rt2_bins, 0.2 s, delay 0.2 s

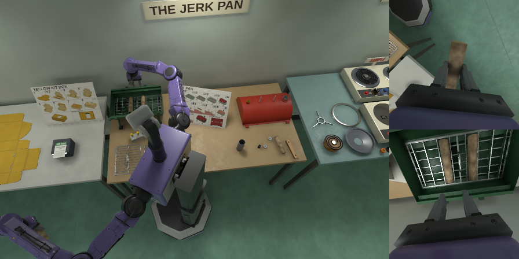R 547 -515 258, 1 0 -100, 84 55 0, 40. L 457 516 382, 0 0 -100, 31 95 0, 31. Base. Camera -275 331 1591, 19 -44 -88, -92 -40 0

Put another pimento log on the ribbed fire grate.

0 108 131 139 127 128 130 147 128 128 128 128 128 128 198 128 128 128
